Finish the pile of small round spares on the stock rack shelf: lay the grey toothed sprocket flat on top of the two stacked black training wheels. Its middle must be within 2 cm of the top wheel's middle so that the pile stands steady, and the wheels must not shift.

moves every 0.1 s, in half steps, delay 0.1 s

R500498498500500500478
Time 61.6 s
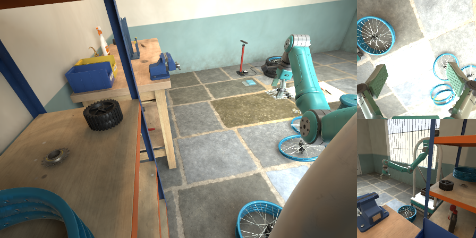C535 R615610450491599512519490598096

R485494493508500501500
R461488488518502501500
R436482480528504502500
R420476471538506504500
R407470463541504507500
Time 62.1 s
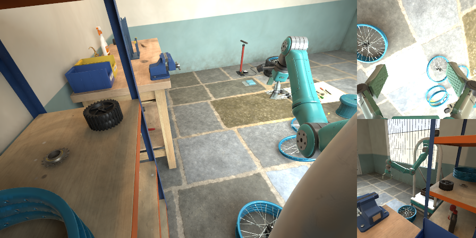C535 R604607447491595529521474594096

R400466457541504511500
R396466453539504512500
R395466449536502514500
R397464447532500515500
R397466445526498516500
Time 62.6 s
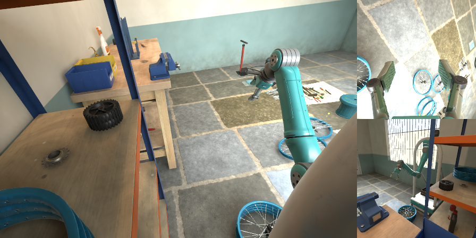C535 R576598434484577561529444578074

R398468443520498515500
R398470441516496515500
R398472441512494516500
R398474441508494515500
R398474441506492515500
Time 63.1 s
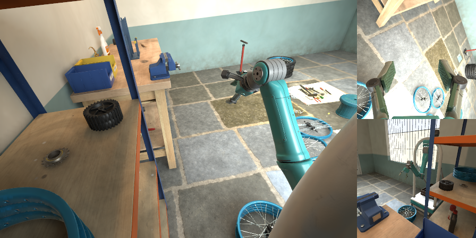C535 R548590419472564572535437569074

R398474439502490514500
R398474439498490514500
R398474439496490512500
R398474439494488511500
R398474439494488513500
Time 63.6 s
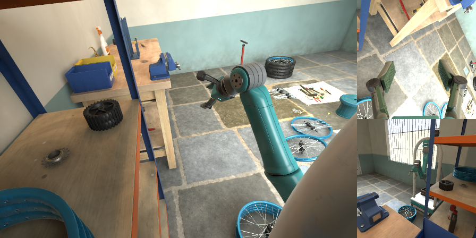C535 R519584403459560569537441572074

R400476439492488513500
R401476437492486511500
R399476437490486511500
R399474437488486512500
R399474437488484512500
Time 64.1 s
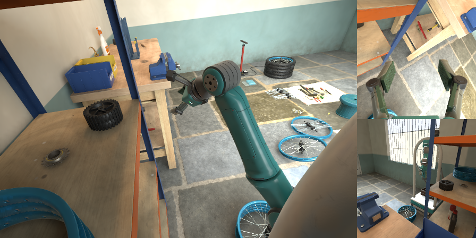C535 R491577386446559559534451580074

R401474437488484510500
R401476437488486510500
R399476437486484510500
R399476435484482510500
R401476435484484510500
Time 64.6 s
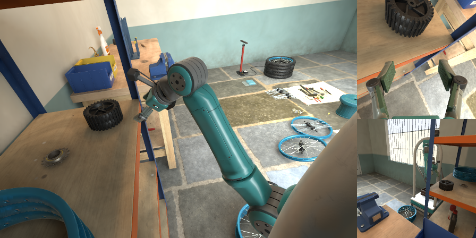C535 R462571369433560544526464590074

R399478437482484509500
R398480439480482509500
R398484439480480509500
R396486439479480507500
R406488444477484506500
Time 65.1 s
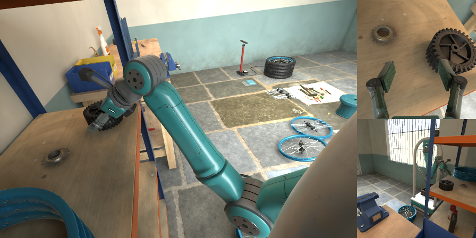C535 R433567352423560521513482598074

R419492452479486505500
R437494463483488503500
R455494475485492504500
R474496486491494503500
R491496494
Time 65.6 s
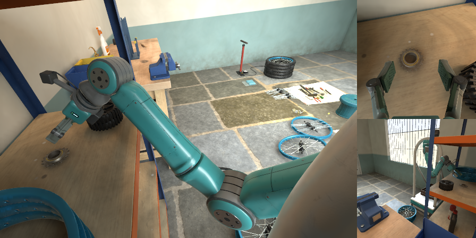C535 R414566341419559503503499600074

R500496498
R502496498500500500500
hold
R492506497
R479520493500502500500
R467538489
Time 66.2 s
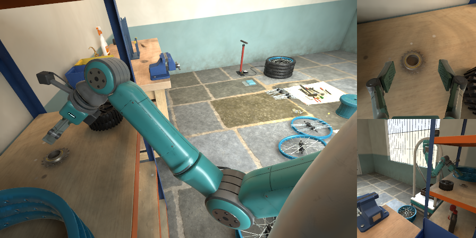C535 R413566341419559502502500600074

R459550487500502500500
R463550488
R475544492
R485534495
R490524496
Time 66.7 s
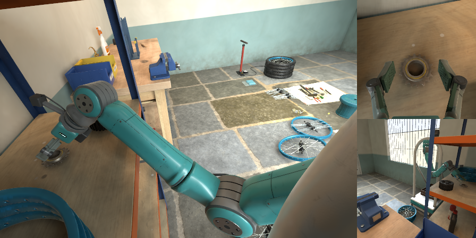C535 R403579339420560503504500600074

R496514497
R498508498
R500504498
hold
R502496498
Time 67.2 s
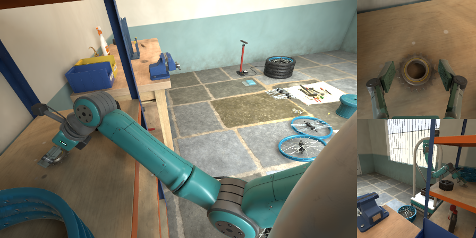C535 R401584338420560503504500600074

hold
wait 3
R505494497
R505492497
hold
hold
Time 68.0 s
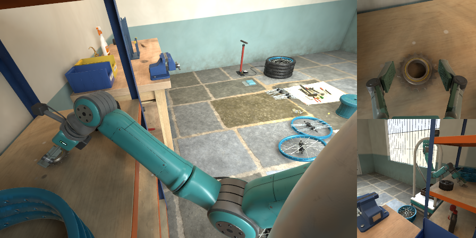C535 R401584338420559503504500600074

hold
R502498498500502500467
hold
R502496498
hold
hold
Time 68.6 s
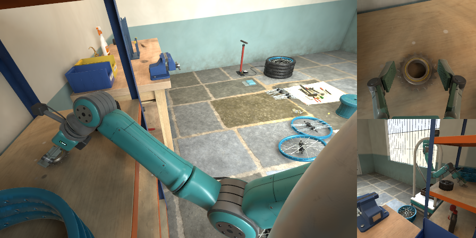C535 R401584338420560504505500600067

hold
R502490498
R504476501
R507454507
R513434520
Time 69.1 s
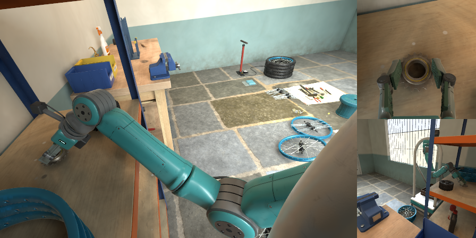C535 R401582338420560504505500600053

R522428538
R533434560
R540448577
R545462586
R546476589
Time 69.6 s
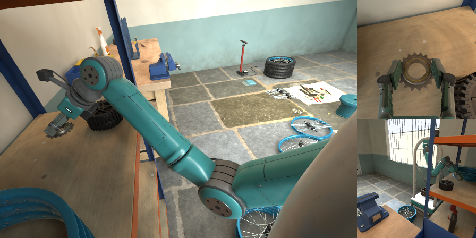C535 R408566352420560504505500600053

R548486589
R545496584
R540502575
R533504560
R524502542
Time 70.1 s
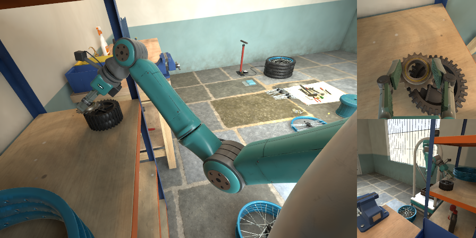C535 R420564375420560503504500600053

R516500525
R509498509
R504498501
hold
hold
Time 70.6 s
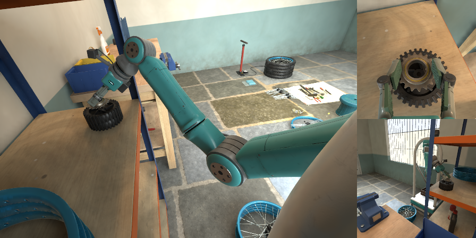C535 R424565382420560504505500600053

hold
hold
R501496496
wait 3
R504504503
R505514505
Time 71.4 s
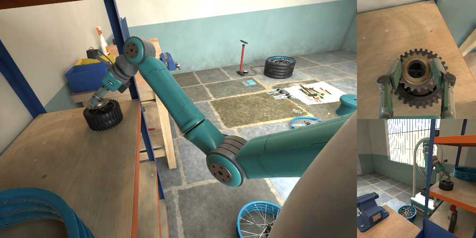C535 R424565382420560504505500600053

R506514503
R504508501
R504502501
R502500498
R502498498
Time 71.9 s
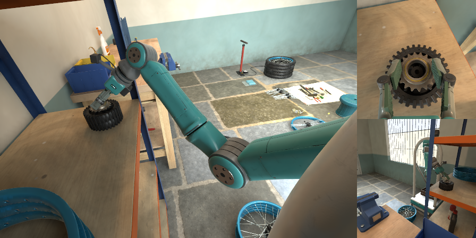C535 R424568383420560504505500600053

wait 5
R504498501
hold
hold
hold
R502498498500500500532
hold
hold
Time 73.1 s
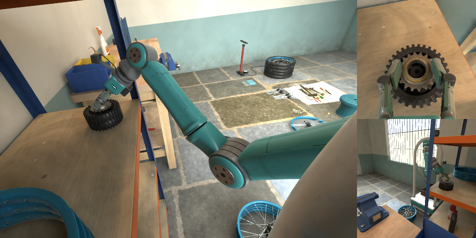C535 R424569383420559504505500600053

hold
hold
hold
hold
hold
R505490497
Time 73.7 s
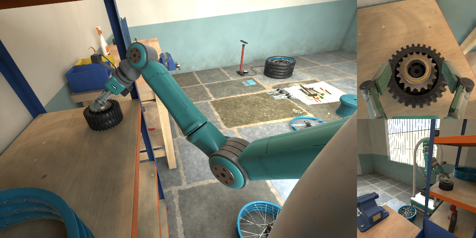C535 R424569383420560504505500600085

R512478498500502500500
R527466498500504500500
R543458497500506498500
R557456497501506496500
R569458497501504496500
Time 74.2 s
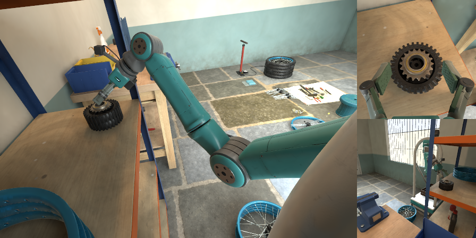C535 R431561383420560507508500600085

R570466495498504498500
R558476495
R537486496500502498500
R516492499
hold
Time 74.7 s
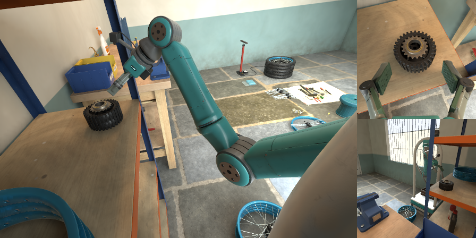C535 R445555382422562509511500599085

hold
hold
hold
hold
hold
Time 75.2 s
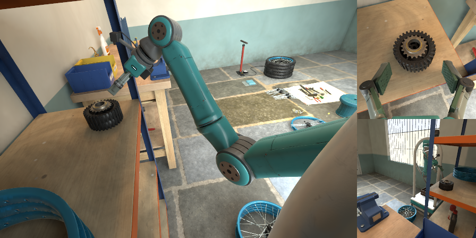C535 R446555382422562509511500599085

hold
hold
hold
hold
hold
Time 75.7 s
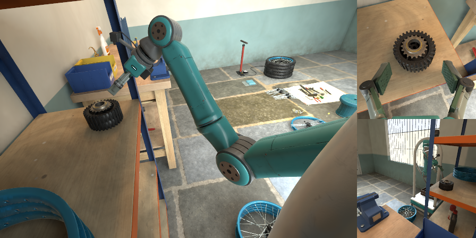C535 R446555382422562509511500599085

done
